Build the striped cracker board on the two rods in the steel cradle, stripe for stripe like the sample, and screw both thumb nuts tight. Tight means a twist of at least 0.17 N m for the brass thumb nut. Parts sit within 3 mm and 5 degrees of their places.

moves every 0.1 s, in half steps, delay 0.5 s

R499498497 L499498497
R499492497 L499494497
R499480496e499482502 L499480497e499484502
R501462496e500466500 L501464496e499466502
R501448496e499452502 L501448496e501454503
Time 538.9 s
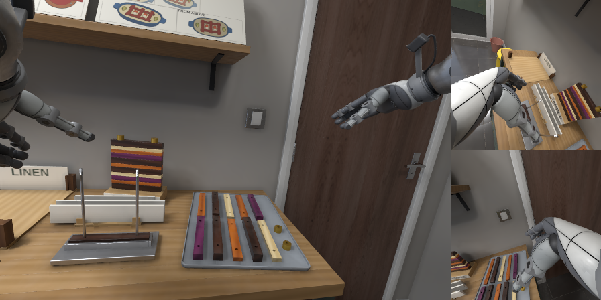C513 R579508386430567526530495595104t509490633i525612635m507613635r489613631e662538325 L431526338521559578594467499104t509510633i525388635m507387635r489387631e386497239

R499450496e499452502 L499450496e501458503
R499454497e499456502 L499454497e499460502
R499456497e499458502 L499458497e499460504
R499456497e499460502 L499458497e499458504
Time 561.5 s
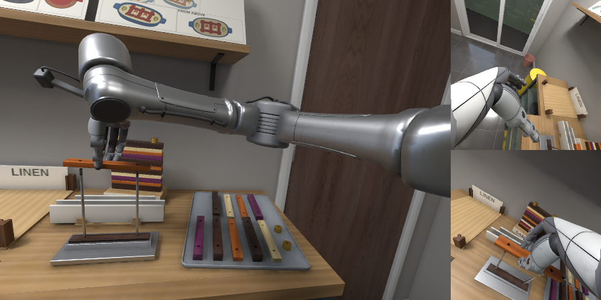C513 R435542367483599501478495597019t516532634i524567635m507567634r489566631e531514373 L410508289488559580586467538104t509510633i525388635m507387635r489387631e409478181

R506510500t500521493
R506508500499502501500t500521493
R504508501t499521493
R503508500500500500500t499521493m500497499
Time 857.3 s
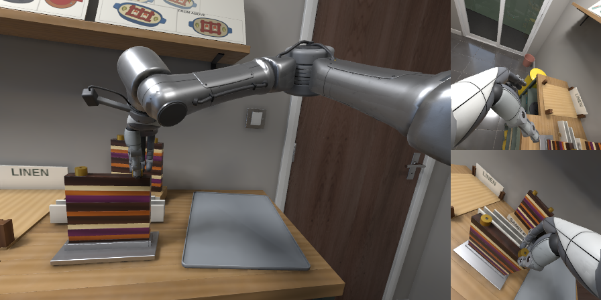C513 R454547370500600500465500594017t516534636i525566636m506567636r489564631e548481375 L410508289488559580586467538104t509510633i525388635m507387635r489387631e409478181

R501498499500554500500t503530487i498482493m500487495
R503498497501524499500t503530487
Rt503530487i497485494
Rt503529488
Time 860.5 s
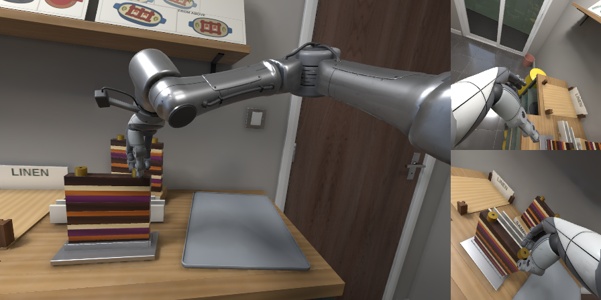C513 R454547370500600500450500586031t515527634i525574635m507574635r489575631e552482377 L410508289488559580586467538104t509510633i525388635m507387635r489387631e409478181

Rt501513496i499493498m499497498
Rt502524490i498486494m499493496
R503498500500506500500t504532486i498482492m499490496
R501498499500538500500t503531486i498481492
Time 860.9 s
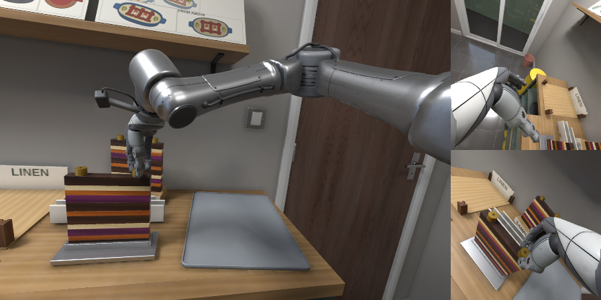C513 R455547370500600500450500587018t516533635i525567636m507566636r489565631e552482377 L410508289488559580586467538104t509510633i525388635m507387635r489387631e409478181

R501498499500570500500t502524491i498485495m500490497r500499500
R500498497500588500500t502522492e416494465
R500498497501586499500t502524491i497484495m500489496r500499500
R503498497501556499500t502528489i497483494m500487495
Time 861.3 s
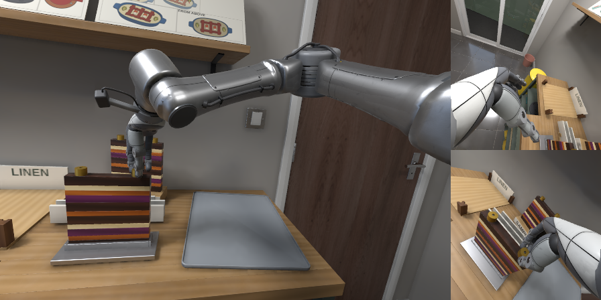C513 R455547370500600500450500587015t516535634i525567635m506567635r489562631e552482377 L410508289488559580586467538104t509510633i525388635m507387635r489387631e409478181

R504498498501524499500t503530487m499485494
Rt503530487i497486494m499484493
Rt503529488i497487495
Rt502522492i498490496m499488495
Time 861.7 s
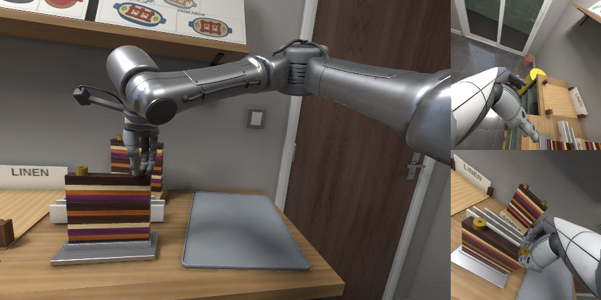C513 R454547370499600500489500599014t516537633i526565635m506567636r489561631e542481373 L410508289488559580586467538104t509510633i525388635m507387635r489387631e409478181

Rt500508498i500496499m500496499
Rt500499500i501500500m500501500
Rr500501500
Rt500499500i499501500m500501500r500502500
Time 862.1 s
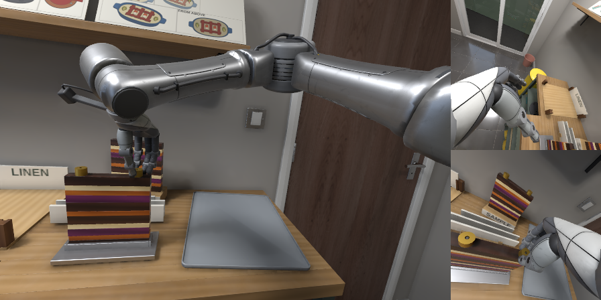C513 R454547370500600501513499599014t516536634i525563635m507569637r489561631e535481370 L410508289488559580586467538104t509510633i525388635m507387635r489387631e409478181

Rm500502500
Rt500498500i499503500m500504500r500504500
Rt499494499i499508499m500505499r500508500
Rt499493500i499510500r500509500
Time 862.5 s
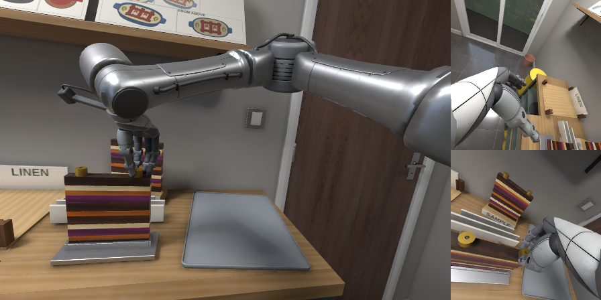C513 R454547370500600501514499599017t516534634i527565635m507570637r489561631e535481370 L410508289488559580586467538104t509510633i525388635m507387635r489387631e409478181

Rt499495500i499507500m500501499r500509500
Rt500499500i500502500
Ri500499500
hold
hold
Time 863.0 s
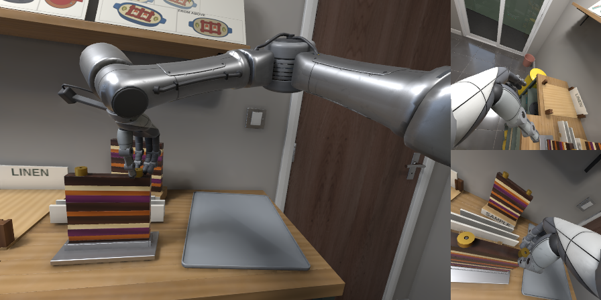C513 R454547370500600501514499599026t515530634i525570635m507575636r489568631e535481370 L410508289488559580586467538104t509510633i525388635m507387635r489387631e409478181

R503498500499464501500
R503498500499426501500
R507498501500408500500e579506535
R509498502500414500500
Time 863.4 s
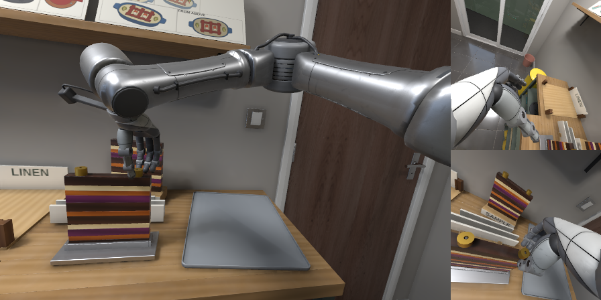C513 R454547370500600501514499599031t515527634i525574635m507575636r489575631e535481370 L410508289488559580586467538104t509510633i525388635m507387635r489387631e409478181

R504498501499444501500
hold
hold
R501498499i500499500m499497499r500498500
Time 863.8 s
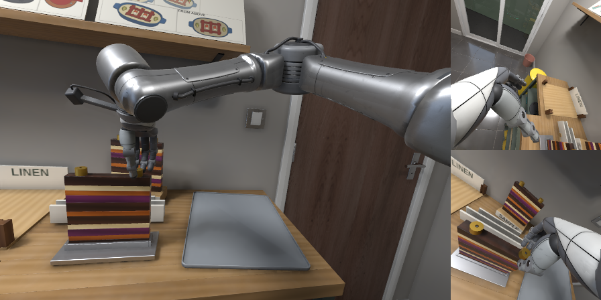C513 R454547370501600500481500598031t515527634i525574635m507575636r489575631e541481373 L410508289488559580586466537104t509510633i525388635m507387635r489387631e409478181

Rt500503500i500496500m499494499r500494500
Rt501507501i500492500m500491500r500491500
Rt502510501i500490500m500490500r500490500
Rt501509500i500496500m500496500r500494500
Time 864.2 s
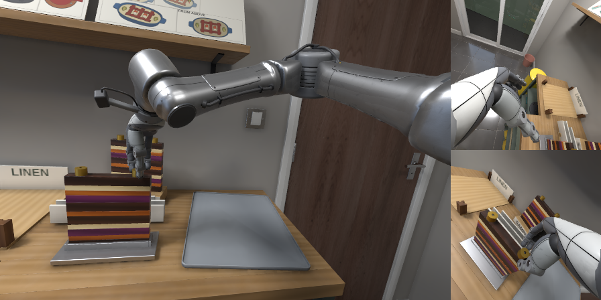C513 R454547370501600500450500587031t515527634i525574635m507575636r489575631e551482377 L410508289488559580586467538104t509510633i525388635m507387635r489387631e409478181

Rt500501500i500499500r500496500
Rt501512495i499493497m500497498r500497500
Rt502524491i498486495m500492497
R503498500501506501500t504532486i497482493m500490496
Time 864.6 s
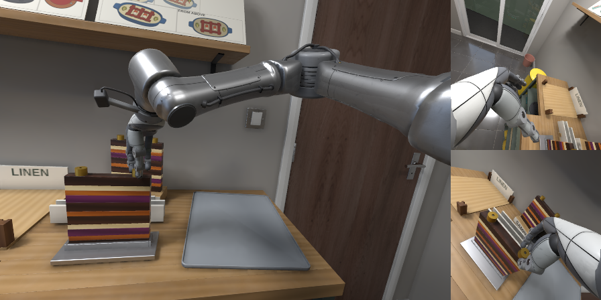C513 R455547370500600500451500587020t515532634i525568635m506568635r489568632e552482377 L410508289488559580586467538104t509510633i525388635m507387635r489387631e409478181

R501498499500536500500t503532487i497482493
R501498499500570500500t503532487i497481493m499489496e432492474
R500498497501588499500t503531487
R500498497501586499500t503531486
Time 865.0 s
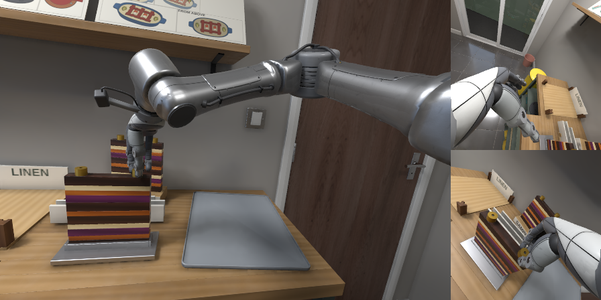C513 R454547370500600500451500587015t516535634i525566635m506566635r489561632e552482377 L410508289488559580586467538104t509510633i525388635m507387635r489387631e409478181

R500498497501556499500t503530487m500490496
Rt503529488i497482493m500491496
Rt502527489
R503498500500502500500t502527489i498482493
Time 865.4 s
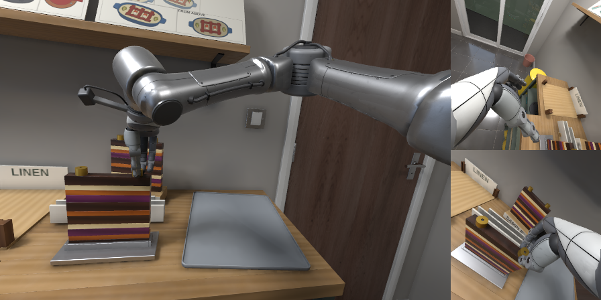C513 R455547370499600500481500598014t516535634i525566635m506565635r489561632e546482375 L410508289488559580586467538104t509510633i525388635m507387635r489387631e409478181

Rt502526490
Rt502526490i498483494
Rt501519493i497488496m500493497
Rt500507498i499496499m500498499
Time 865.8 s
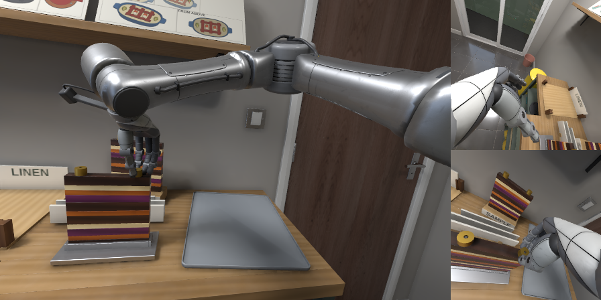C513 R454547370500600500513500599014t516536634i524567635m506565636r489561632e535482370 L410508289488559580586467538104t509510633i525388635m507387635r489387631e409478181

Rt500499500i500501500m500501500
Rr500501500
Ri500501500m500501500r500502500
Rt500500499i500501500m500501500
Rt500498500i500503500m500503500r500504500
Rt499494500i499506500m500507500r500508500
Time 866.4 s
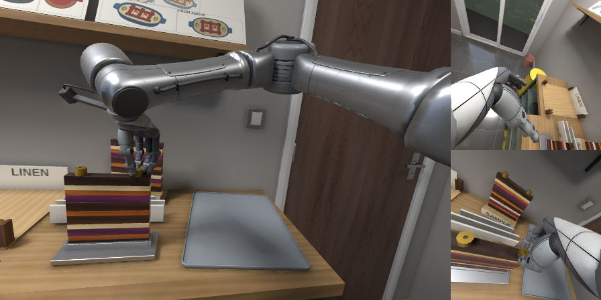C513 R454547370500600500514500599015t516535634i526567636m506566636r489561632e535482370 L410508289488559580586467538104t509510633i525388635m507387635r489387631e409478181

Rt499493500i499506500m500508499r500509500
Rt499495500i499503500m501505500r500509500
Rt500499500m501501500
hold
hold
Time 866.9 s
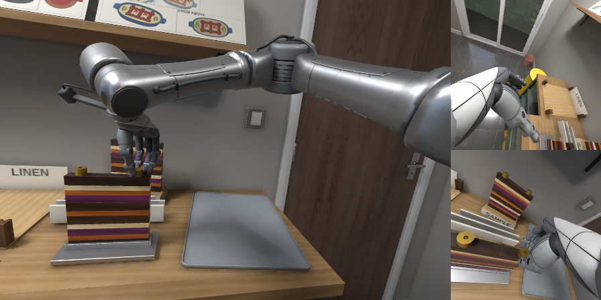C513 R454547370500600500514500599020t516533634i526569636m506568636r489563632e535482370 L410508289488559580586467538104t509510633i525388635m507387635r489387631e409478181

hold
R504498501500462500500e529496513
R504498501500424500500
R507498501499406501500
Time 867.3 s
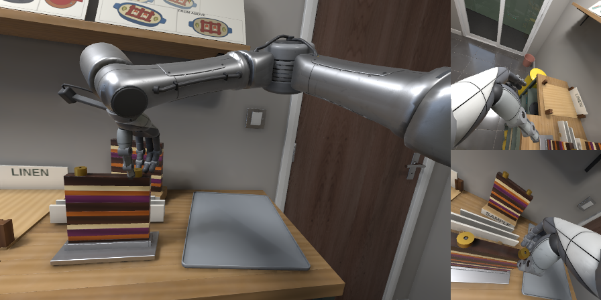C513 R454547370500600500514500599031t515527634i525574636m507574636r489575632e535482370 L410508289488559580586467538104t509510633i525388635m507387635r489387631e409478181

R508498500499410501500e578512532
R506498500500442503500
hold
R500500497499496501500
Rt500502500i500497500m500498500r500498500
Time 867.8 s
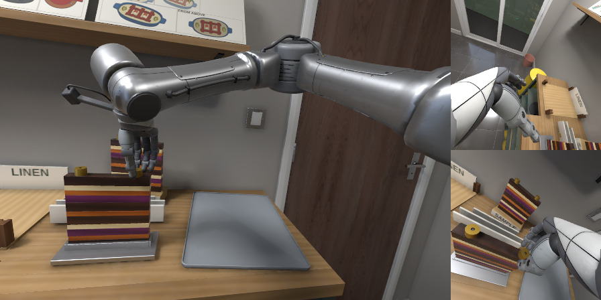C513 R454547370501600501489500599031t515527634i525574636m507574636r489575632e541481373 L410508289488559580586466537104t509510633i525388635m507387635r489387631e409478181

R503498500t501505501i500494500m500494500r500494500
Rt501508501i500491500m500491500r500491500
Rt502510500i500494500
Rt501506500i500494500m500494500r500494500
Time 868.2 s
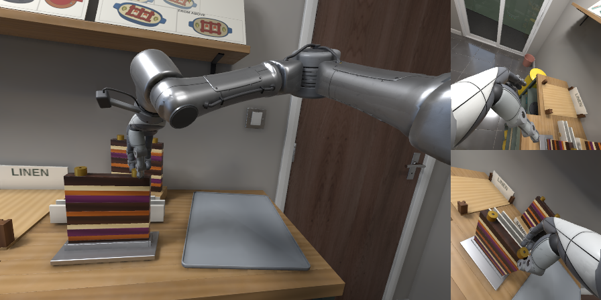C513 R455547370500600501449499586031t515527634i525574636m507574636r489575632e552482377 L411508289488559580587467538104t509510633i525388635m507387635r489387631e409478181

Rt501507498i500494498m500498499r500494500
Rt502519493i499487495m500495497
Rt503530488i498482493m499492496
R501498499500506500500t503528489i497483494m499493497
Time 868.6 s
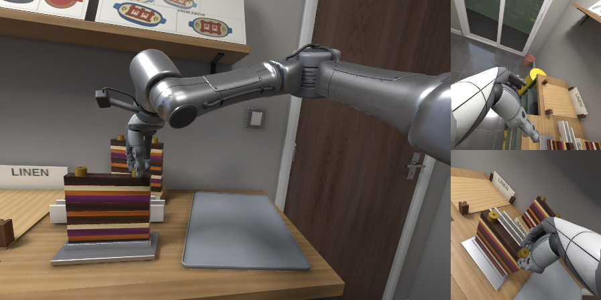C513 R455547370500600500449500586019t515532635i525568636m507567636r489568632e552482377 L410508289488559580586467538104t509510633i525388635m507387635r489387631e409478181

R501498499500538500500t503529488i497481493
R500498497500574500500t503529488i497480492m500493497e428492473
R497498497500592500500t503527489
R496498496501590499500t502521493i497485495m500495498
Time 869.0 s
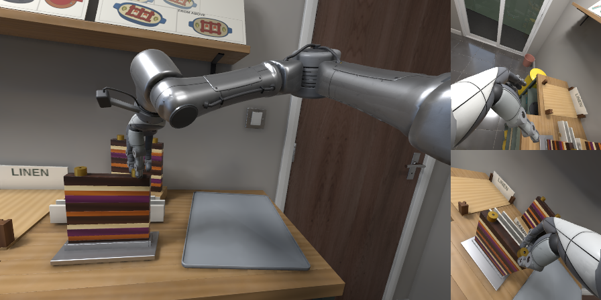C513 R455547370500600500449500586016t516534635i525568636m507565635r489561632e553482377 L410508289488559580586467538104t509510633i525388635m507387635r489387631e409478181

R498496496500560497500t500507498i498496499m500498499
Rt500499500i499502501m500499500
Rt500499500m500499500r500501500
Rt500499500i500503500m500499500r500502500
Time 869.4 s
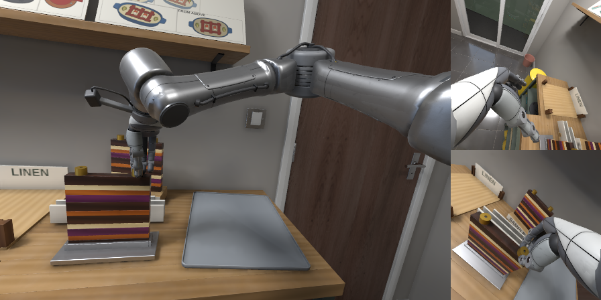C513 R455547370499600500473500596013t516536634i526567636m506565635r489561632e546482375 L411508290488559580586467538104t509510633i525388635m507387635r489387631e409478181

Rm500500499
Rt500498499i500504499m500503499r500504500
Rt499495499i500505499m500506499r500508500
Rt499494500i499504500m501507500r500509500
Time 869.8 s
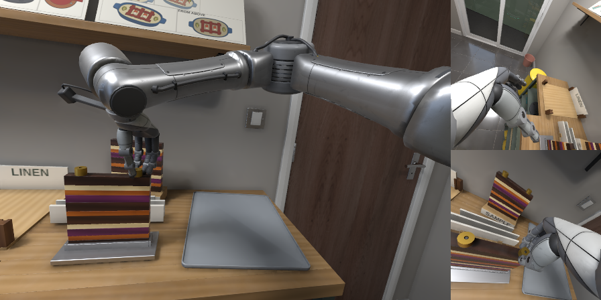C513 R454547370500600500515500599015t516535634i526567636m506567636r489561632e535482370 L410508289488559580586466538104t509510633i525388635m507387635r489387631e409478181

Rt499496500i499501500m501504500r500508500
R504500501501494501500m501501500
R504500501501462501500m500499500e531498514
R504500501500428500500t500501501
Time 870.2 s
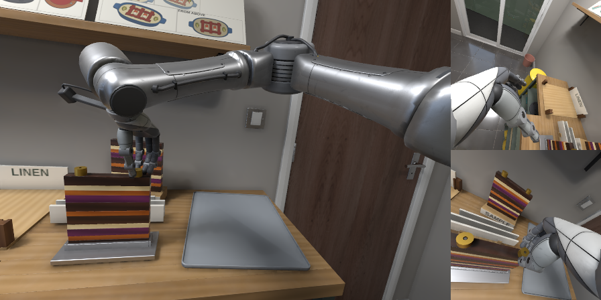C513 R454547370501600500515500599021t516533634i526571636m506569635r489564632e535482370 L410508289488559580586467538104t509510633i525388635m507387635r489387631e409478181

R506496500499408501500
R507498501499408501500e581508532
R507498501499440501500
R504498498499476501500
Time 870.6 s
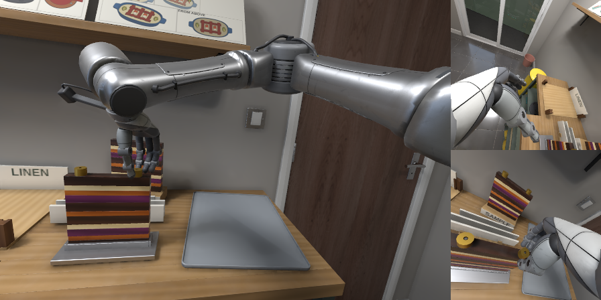C513 R454547370500600501511499599029t515528634i525573635m507574635r489573632e537481371 L410508289488559580586467538104t509510633i525388635m507387635r489387631e409478181

R500498497
Rt501503499i500498500m500499500r500498500
Rt501506500i500495500m500496501r500494500
Ri500492500m500492500r500491500
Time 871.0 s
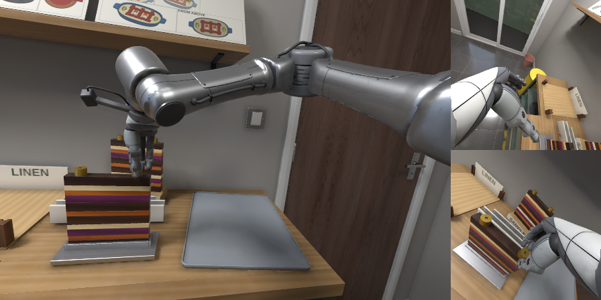C513 R454547370501600501458500591028t515529635i525573635m506573635r489573632e549482376 L410508289488559580587467537104t509510633i525388635m507387635r489387631e409478181

Rt501504500i500495500m500490500r500494500
Rt500499500i500499500m500494500r500494500
Rt500503499i500497499m500500499r500495500
Rt502516495i499491497m500498498
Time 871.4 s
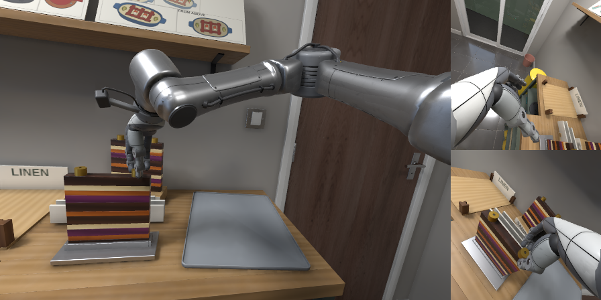C513 R454547370500600500449500586025t515530634i525572635m506572635r489572632e552482377 L410508289488559580586466538104t509510633i525388635m507387635r489387631e409478181

Rt503526491i498486495m500495497
R503498500500506500500t503525491i498486495m500493497
R501498499500538500500t502524491
R501498499500574500500t502523492i498485495
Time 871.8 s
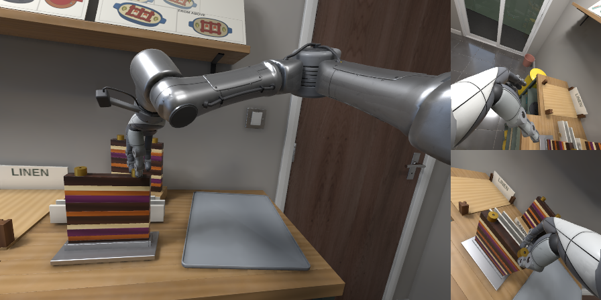C513 R454547370500600500449500586018t516533635i525568636m506565636r489565632e552482377 L410508289488559580586467538104t509510633i525388635m507387635r489387631e409478181

R500498497500594500500t503526490i497484494m499492497
R497498497501592499500t502521493i497487496m499493498e411498461
R500498497503560497500t501507498i498496499m500498499
Rt500499500i500502500m501500500
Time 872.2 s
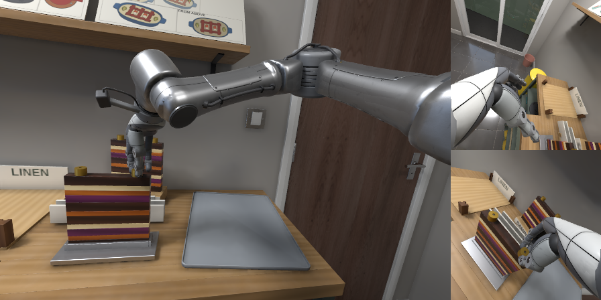C513 R455547370500600500450500587015t516536634i525567635m507566635r489561632e552482377 L410508289488559580586467538104t509510633i525388635m507387635r489387631e409478181

R506498500t500499500i500503500r500501500
Rt500499500i500503500m501500499r500502500
Rt500499499i500502500
Rt500498499i500504500m500503499r500504500
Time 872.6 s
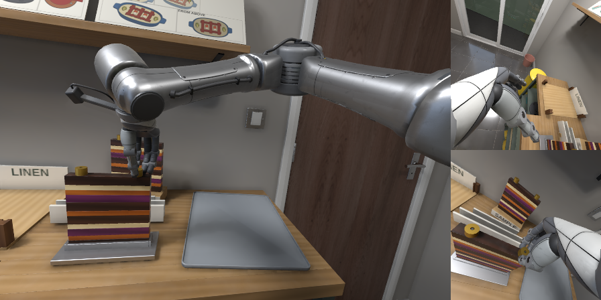C513 R454547370500600500511500599013t516536634i526565635m506567636r489561632e536481370 L410508289488559580586467538104t509510633i525388635m507387635r489387631e409478181

Rt499495500i500505500m500505500r500507500
Ri499503500m499505500r500509500
Rm500502500r500508500
R503498500499494501500t500499500
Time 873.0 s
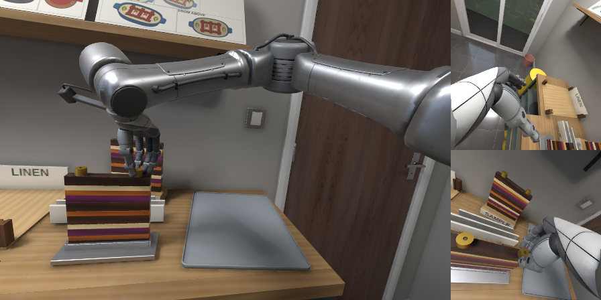C513 R454547370500600500516500599018t516533634i526568635m507568636r489561632e535481370 L410508289488559580586467538104t509510633i525388635m507387635r489387631e409478181

R503498500499462501500
R504500501500426500500
R507500501500408500500e581504535
R507498501499410501500
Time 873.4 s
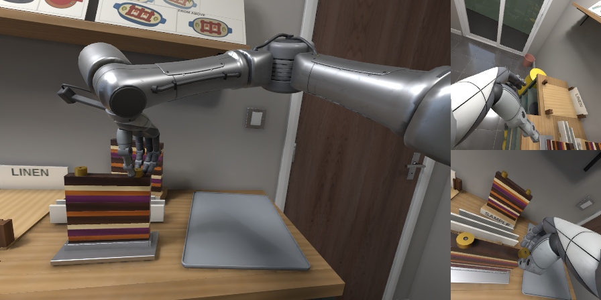C513 R454547370501600500516499599027t515529634i526573635m507573635r489568632e535481370 L410508289488559580586467538104t509510633i525388635m507387635r489387631e409478181

R506496500500440503500
hold
hold
Rt500501500i500499500m500499500r500498500
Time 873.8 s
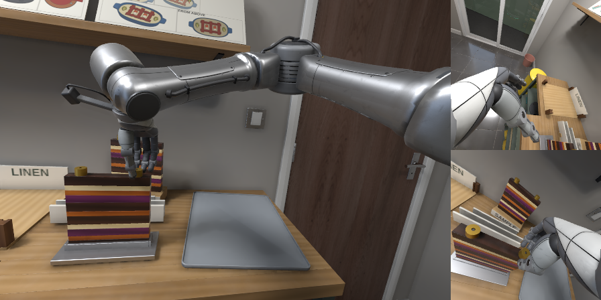C513 R454547370501600500490500599028t515529634i525572635m507573635r489573632e541482373 L410508289488559580586466537104t509510633i525388635m507387635r489387631e409478181

Rt501505500i500495500m500496500r500494500
Rt501508500i500492500m500492500r500491500
Rt502510500i500490500m500490500r500494500
Rt500506499i499497499m500499500
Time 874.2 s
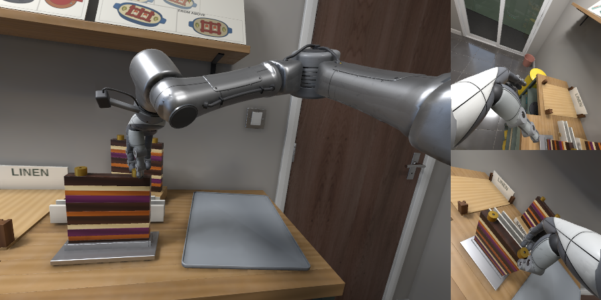C513 R455547370500600501449499586028t515529634i525572635m507573635r489573632e552482377 L410508289488559580586467538104t509510633i525388635m507387635r489387631e409478181

Rt501518494i498491496m499498498
R503500500500506500500t503529487i497485493m499495496
R503500500500538500500t503529487i498483493m499493496
R501498499500574500500t503529487i497480492m500490496r500498500e429494474
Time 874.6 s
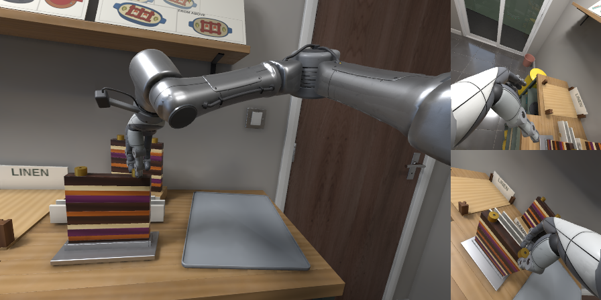C513 R454547370500600501449499586018t516533634i525567636m507567635r489566632e552482377 L410508289488559580586467538104t509510633i525388635m507387635r489387631e409478181

R500498497500594500500t502528488i497479492r500497500
R499498499501592499500t502529488
R501498499500560497500t502528488i498482494m500488496e440498471
Rt502529487i498485494
